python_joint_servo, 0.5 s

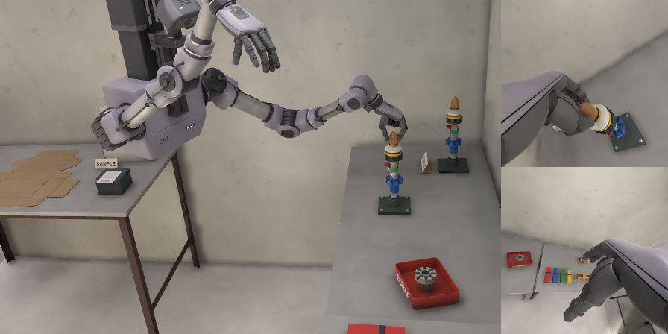R joints 117 -11 35 -2 -115 10, 607 -156 1542, 0 0 -100, 100 0 0, 96, tips 15 -12 123, 26 105 124, 5 106 125, -16 106 122, -40 102 103. L joints 32 39 86 19 -87 28, 567 582 1035, 0 0 -100, -81 -58 0, 23, tips 15 -27 124, 22 -66 125, 5 -64 125, -12 -41 57, -27 -39 52. Torso joints 470. Base. Camera 1480 -1124 1912, -62 65 -44, 76 64 -13
right.servo_j([2.046, -0.186, 0.606, -0.034, -2.009, 0.169])
right.gripper.move(0.096)
right.move_thumb(0.015, -0.012, 0.123)
right.move_index(0.026, 0.105, 0.124)
right.move_middle(0.005, 0.106, 0.125)
right.move_ring(-0.016, 0.106, 0.122)
right.move_little(-0.040, 0.102, 0.103)
left.servo_j([0.561, 0.688, 1.501, 0.327, -1.518, 0.490])
left.gripper.move(0.023)
left.move_thumb(0.015, -0.027, 0.124)
left.move_index(0.022, -0.066, 0.125)
left.move_middle(0.005, -0.064, 0.125)
left.move_ring(-0.012, -0.041, 0.057)
left.move_little(-0.027, -0.039, 0.052)
torso.move(0.470)
base.move(0.000, 0.000, 0.000)

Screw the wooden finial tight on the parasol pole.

right.servo_j([2.048, -0.185, 0.603, -0.035, -2.007, 0.168])
left.servo_j([0.544, 0.826, 1.463, 0.767, -1.397, 0.020])
left.gripper.move(0.008)
left.move_thumb(0.019, -0.062, 0.109)
left.move_index(0.020, -0.047, 0.119)
left.move_middle(0.005, -0.049, 0.118)
left.move_ring(-0.012, -0.043, 0.055)
left.move_little(-0.027, -0.040, 0.051)
